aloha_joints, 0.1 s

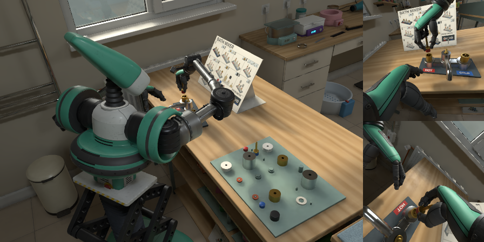R joints 98 20 -78 74 88 -63 -8, 608 52 121, -1 0 -100, 48 88 -1, 16, tips 15 30 124, 23 59 125, 7 62 125, -10 43 56, -22 42 51. L joints 27 54 -13 127 65 -67 36, 483 150 74, -6 -46 -89, -97 23 -5, 96, tips 15 12 123, 21 -106 124, 4 -106 125, -13 -107 122, -28 -104 102. Torso joints 170. Base. Camera -574 -740 927, 67 47 -58, 51 -85 -10
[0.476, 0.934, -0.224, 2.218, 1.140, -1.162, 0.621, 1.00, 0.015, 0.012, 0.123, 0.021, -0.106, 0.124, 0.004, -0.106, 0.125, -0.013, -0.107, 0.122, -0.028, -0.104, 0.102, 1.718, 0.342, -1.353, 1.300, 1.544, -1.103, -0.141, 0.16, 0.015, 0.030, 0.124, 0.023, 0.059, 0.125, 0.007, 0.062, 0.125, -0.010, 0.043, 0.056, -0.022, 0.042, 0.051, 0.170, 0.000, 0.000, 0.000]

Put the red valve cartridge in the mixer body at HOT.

[0.474, 0.935, -0.222, 2.218, 1.141, -1.161, 0.620, 1.00, 0.015, 0.012, 0.123, 0.021, -0.106, 0.124, 0.004, -0.106, 0.125, -0.013, -0.107, 0.122, -0.028, -0.104, 0.102, 1.703, 0.345, -1.358, 1.304, 1.532, -1.084, -0.140, 0.01, 0.016, 0.040, 0.122, 0.022, 0.054, 0.124, 0.006, 0.058, 0.123, -0.010, 0.043, 0.056, -0.022, 0.042, 0.051, 0.170, 0.000, 0.000, 0.001]
